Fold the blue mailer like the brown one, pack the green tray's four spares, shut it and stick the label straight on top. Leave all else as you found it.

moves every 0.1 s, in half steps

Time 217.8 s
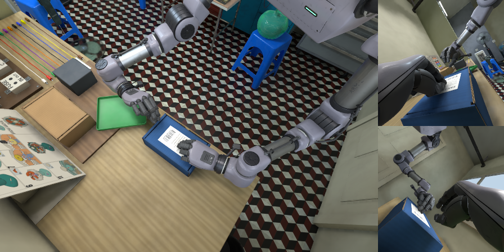C564 R474647323549550429549417475014t515533624i522561626m505561625r489540566l473538559e497604395 L501658303438568539567572481000t515453622i521446627m505446627r489460563l473462556e616627314

hold
R500500500
hold
R498498506t500496500i500504500m500504500 L502502502
R495494520t500493500i501507500m500507500 L498482504
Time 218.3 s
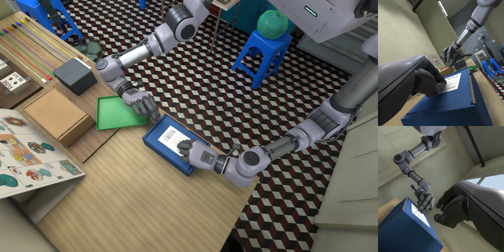C564 R474647323549550429549417475014t515532624i522561626m505561625r489540566l473538559e497604395 L501658303438568539567572481000t515453622i521446627m505446627r489460563l473462556e616627314

R490490531t500490500i501510500m500510500 L485472513
R488488531t500489500i501511500m500511500 L462476527t501496499i499506498
R486488531t500488500i501511500m500511500 L444488536500502500500t501494498
R486488531t500488500i501511500m500511500 L441494540t501493497i499507497m500504497
R490490531t500490500i501509500m500509500 L452502533t501492497i499508497m500505497r500500499
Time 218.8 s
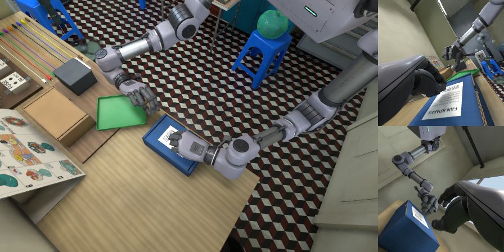C564 R471644331549551429549417475044t515518624i523577626m505577625r489540566l473538559e498608402 L493653308439569539568571480000t515456623i521448626m505451625r489460563l473462556e606629323

R488488531 L469516522t501491497
R488488531m500503500 L485524511t502490497i499509497m500505497l500500499
R488488531 L494528502t501498500i500505498m500502499r500500497l500500498
R488490531 L498522500t500501500i500504499m500501500
R488488529 L500512500r500499498
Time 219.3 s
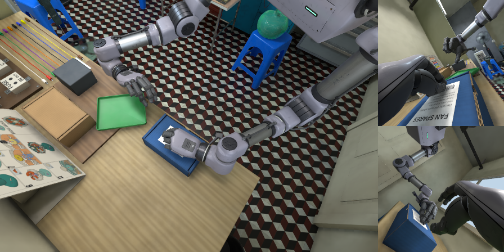C564 R468641339549550429549417475059t515510624i524584626m505584625r489540566l473538559e498609408 L487657313439569539568571480000t515455623i521446626m505450625r489459560l473462555e601629326

R490490525 L504500498t500499499i499509497m500504498r500499501
L508482495r500500502l500500501
L523474484t501497499i499507497r500500503l500500502
L544478469t501494498
L559492458t501493498i500506497m500503498r500500501
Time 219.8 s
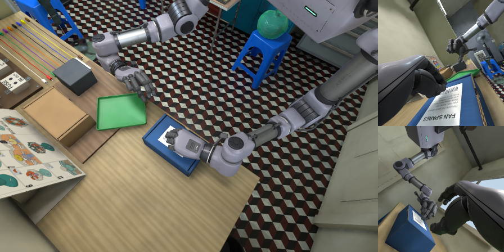C564 R467640343549550429549417475060t515510624i524584626m505584625r489540566l473538559e497609411 L491654309439569539568571480000t515457623i521448626m505451625r489459562l473462556e606629323

L563500454t501492497i499507497m500504497
L552508462t501492497i499508497
L531516478t501491497i499509497m500505497r500500499l500500499
L513522491t501494498i499507497m500504498r500500497l500500498
L504524498t500501500i500504499m500501500
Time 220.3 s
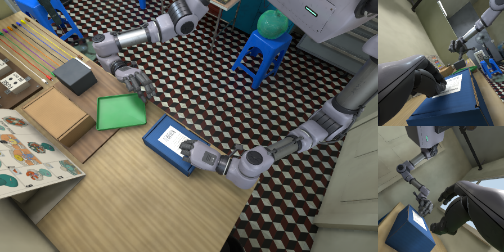C564 R467640343549550429549417475060t515510624i524584626m505584625r489540566l473538559e497609410 L502656301439569539568571480000t515456623i521448626m505451624r489459561l473462555e618627312

L500520498i500503499m500501500r500499498l500499498
Lt500502500i500505499
L500510500t500499499i499509497m500503498r500500501l500500501
Lm500504499r500501502l500501502
Lt500498500r500501503
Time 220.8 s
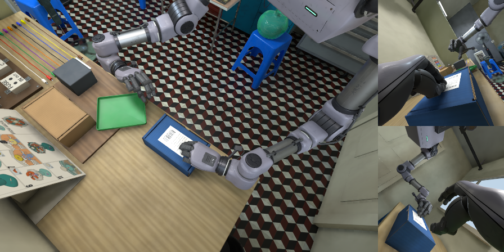C564 R467640343549550429549417475060t515510624i524584626m505584625r489540566l473538559e497609410 L502658301439569539567571480000t516455622i521447626m505450625r488458560l473461554e617627312

Lm500504499l500501502
Li499508497
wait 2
R499496514t500497500i500503500m500503500 L510474497t500501500i500506498m500501499r500500501
R498492526t500494500i501507500m500506500 L528440494t500512502i501494501m500490501r500501502l500500501
R500490534t500491500i501509500m500509500 L559432490t500522502i502483501m500477501r500501503l500500502
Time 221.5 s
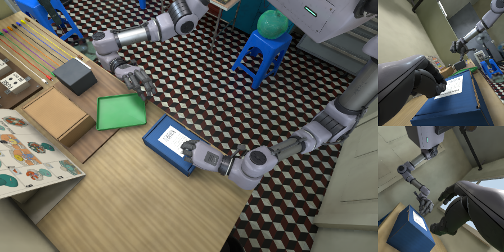C564 R466639345549551429549417475065t515507624i524587626m505587625r489540566l473538559e498610413 L505652301439569539568571480000t515458623i521447626m505449625r489459563l473462557e621626310

R500490532t500489500i501511500m500511500 L591452488t500525501i502476499m500475500l500500503
R500490532t500488500i501511500m500511500 L609466486r500500502l500500502
R500490532i501508500m500508500 L607470488
R500492526 L584476492t500503500m500497500
R499494520 L564482494
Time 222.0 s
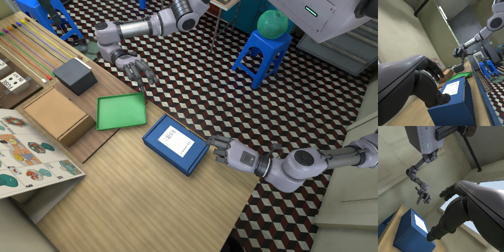C564 R467637353549550429549417475094t514493624i526602626m505601626r489540566l473538559e499612420 L527643298440570539568570480044t515483624i523424625m505424625r489460566l473462560e650606289

R499494516 L556484494
R499494518 L552486494
R500494522 L532492496
R498492530
R496492534 L500500502
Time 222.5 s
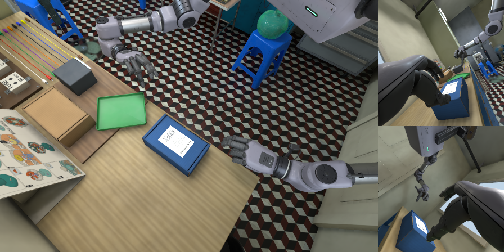C564 R466635358549550429549417475094t514492624i526602626m505601626r489540566l473538559e500612425 L539639296439570539568570480045t515483624i523423625m505423625r489460566l473462560e656589273

R498490530
R501494518
hold
hold
hold
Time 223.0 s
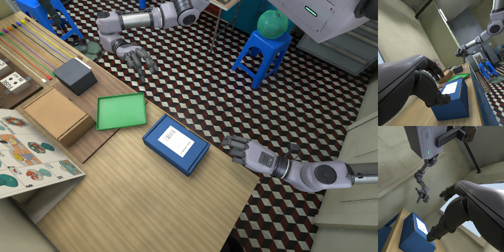C564 R466634363549550429549417475094t514492624i526602626m505601626r489540566l473538559e500612429 L539639296439569539568571480045t515483624i523423625m505423625r489460566l473462560e656589273

hold
hold
hold
hold
hold
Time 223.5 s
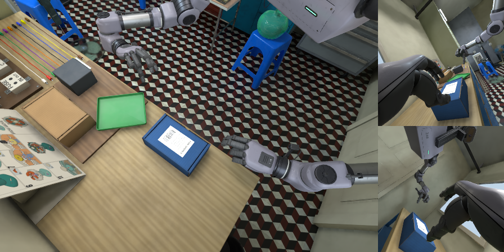C564 R466634363549550429549417475094t514492624i526602626m505601626r489540566l473538559e500612429 L539639296439569539568571480045t515483624i523423625m505423625r489460566l473462560e656589273

hold
hold
hold
hold
hold
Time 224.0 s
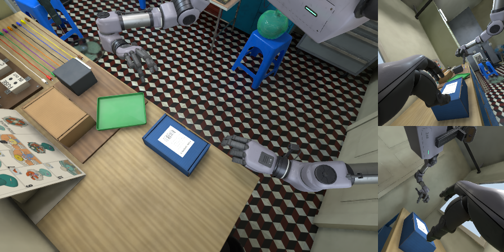C564 R466634363549550429549417475094t514492624i526602626m505601626r489540566l473538559e500612429 L539639296439569539568571480045t515483624i523423625m505423625r489460566l473462560e656589273

done
